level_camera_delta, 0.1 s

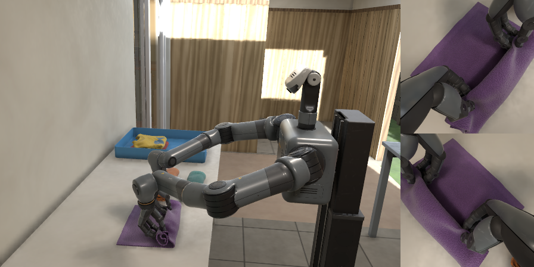R -116 770 1344, 65 76 -7, -75 62 -21, 0, tips 19 43 121, 25 60 125, 6 60 125, -13 53 121. L -127 770 1174, 65 75 -6, 70 -63 -33, 4, tips 19 -39 122, 25 -60 125, 6 -60 125, -13 -54 121. Base. Camera 1605, 1 30 95, 100 -3 0

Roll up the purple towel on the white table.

R498499500501500511499t499503499i499493498m500496499r500505500 L499500500501500511496t501482493i499515495m500508497r500499500 B500500500
